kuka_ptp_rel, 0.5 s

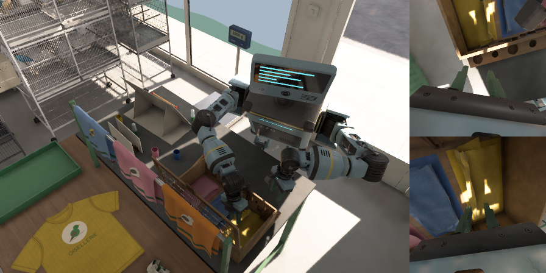R joints 134 9 -109 69 104 -61 -105, 638 3 77, 20 22 -95, 27 92 27, 28. L joints 143 34 -97 107 103 -85 26, 497 123 173, 11 -5 -99, -71 -70 -5, 43. Torso joints 339. Base. Camera 1262 180 1242, -62 -33 -72, -47 88 0

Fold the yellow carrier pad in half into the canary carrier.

R: PTP_REL {A1 -2.32, A2 5.34, A3 -1.39, A4 3.51, A5 -7.31, A6 12.47, A7 2.53}
L: PTP_REL {A1 -2.28, A2 -10.76, A3 -0.25, A4 -17.51, A5 4.41, A6 -0.86, A7 10.95}
L: GRIP(30.6)
SET_torso({t1 -1.1})
